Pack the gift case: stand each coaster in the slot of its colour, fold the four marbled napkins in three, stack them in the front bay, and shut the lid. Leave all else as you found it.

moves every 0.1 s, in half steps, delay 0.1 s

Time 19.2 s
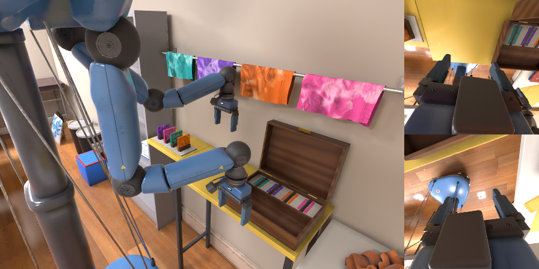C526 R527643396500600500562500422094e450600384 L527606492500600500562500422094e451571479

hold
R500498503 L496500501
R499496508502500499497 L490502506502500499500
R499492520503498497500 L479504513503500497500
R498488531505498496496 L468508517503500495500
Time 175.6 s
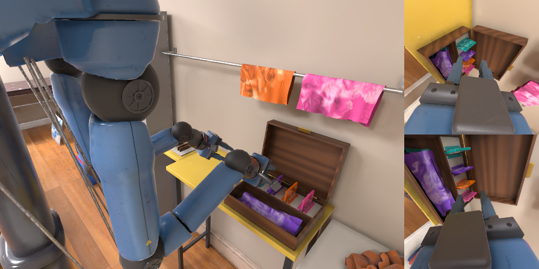C526 R559618421559555559539417540040e469612336 L527618454577555531550417523040e409612423

R478454542521494482500 L482456534512510474500
R479456537523494480500 L485460532512506471500
R481460533524494479500 L487462527512502471500
R482460528524494479500 L487462525512498471500
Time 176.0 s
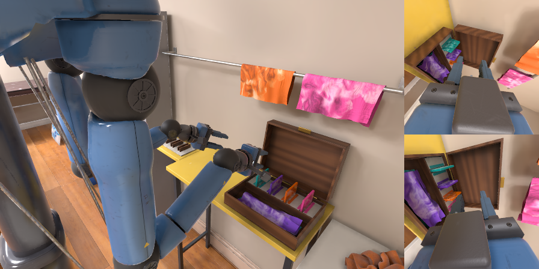C526 R555608430563536569524407526040e467612334 L524608462589535530533406512040e400612421

R483460526526494478500 L489464520512496468500
R483464523526494478500 L489466518511496467500
R486466520526494478500 L490468516511496467500
R487466516526494478500 L491470513512496468500
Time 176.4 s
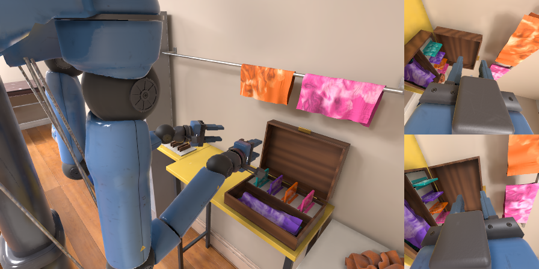C526 R551600435564511576507401508040e464612330 L521600466593510534510401504040e393612419

R489470512524496479500 L492472509512496468500
R491472511524498479500 L494472508512496468500
R491474508524498479500 L494474508512498468500
R494474505526496481500 L494476505512498468500
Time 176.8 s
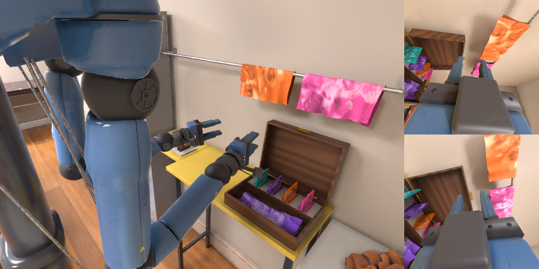C526 R549593438561486578491401489040e464612330 L519594468592485536486401494040e391611418

R495476504524498482500 L494478502512500468500
R494476502524500482500 L494478502512498468500
R496476501526500481500 L494480502514496467500
R494478500523500480500 L494480502515496468500
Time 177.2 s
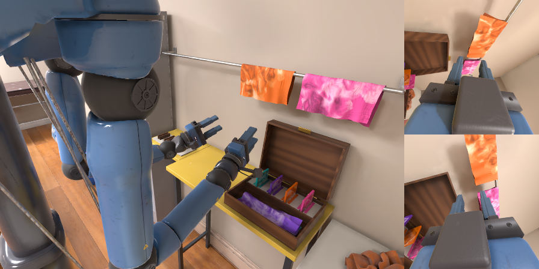C526 R547588439557463574477407471040e465612331 L518590469585459535462409485040e393612419

R496480498523502480500 L494482502515494471500
R496480498523504480500 L493482501513490473500
R497482497521506482500 L494484500515486474500
R496484495521506482500 L494486500516484476500
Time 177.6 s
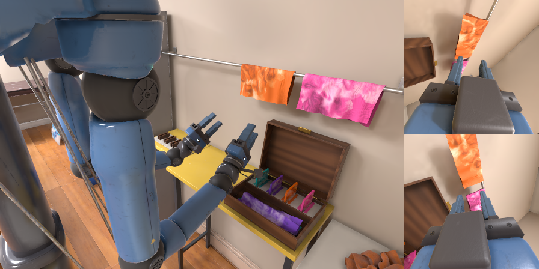C526 R547583438551443565463418456040e469612335 L516586469571438534445421472040e399612421

R496484495521506482500 L493488501516484476500
R496484495520508483500 L492488499516482476500
R496486495520508483500 L493488498516482476500
R498486494521508482500 L493488498516482476500
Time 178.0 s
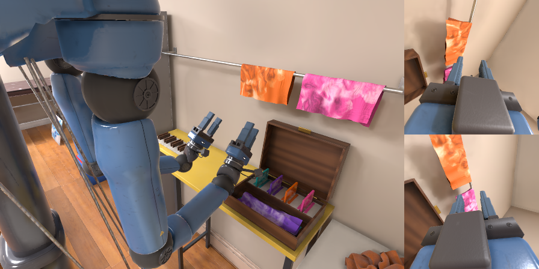C526 R546580437546427552450431447040e473612341 L515583469554423533436437456040e408612424

R498486494520508483500 L493490498514484477500
R496488495515506484500 L496492498511486480500
R497490497512504487500 L496492498510488484500
R499492496511504491500 L496492498508490488500
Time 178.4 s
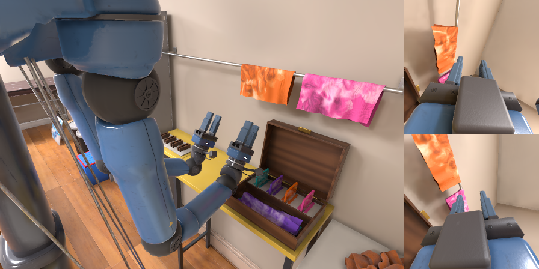C526 R545577436538416539440446441040e478611348 L514581469536412530433453442040e418611427

R497494497508504493500 L496496498505494490500
R499496498505502496500 L497498500503496495500
R499498498 L499498498503498497500
hold
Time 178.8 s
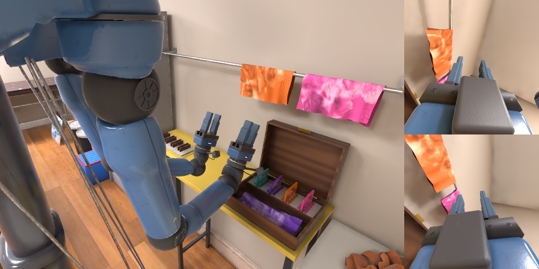C526 R545577436535413534436451440040e480611351 L513581469530409528434459437040e423610429

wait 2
B501500500
B506501500
B512501500
B519501500
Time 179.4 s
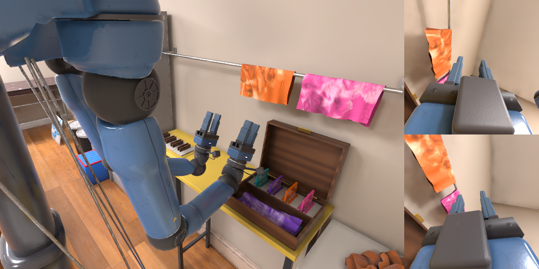C526 R545576436535413534436451440040e480611352 L513580469529409528433460437040e424610430

B524502500
B529503500
L504502505 B532503500
B533502500
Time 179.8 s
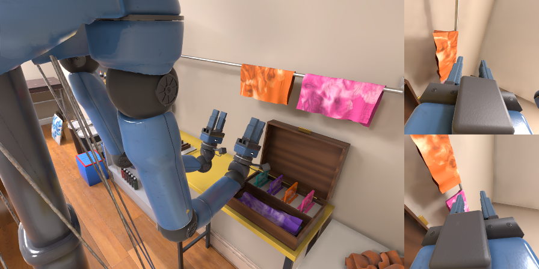C526 R553577443535413534437451440040e488611359 L521581476529409528433459437040e431610436

B534502500
B534503500
B533503500
B530503500
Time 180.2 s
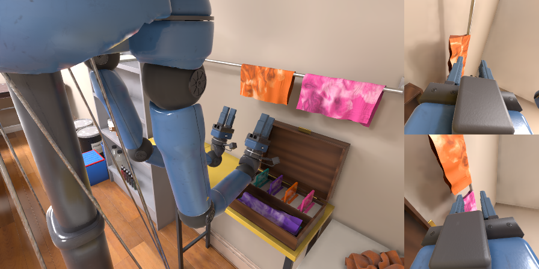C526 R564577453535413534437451440040e499611369 L532581486529409528433459437040e443610447

B527502500
B522502500
B516501500
B510501500
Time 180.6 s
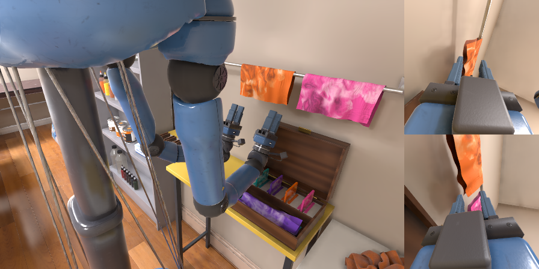C526 R573577462535413534437451440040e508611377 L542581495529409528434459437040e451610455

B505500500
hold
hold
hold
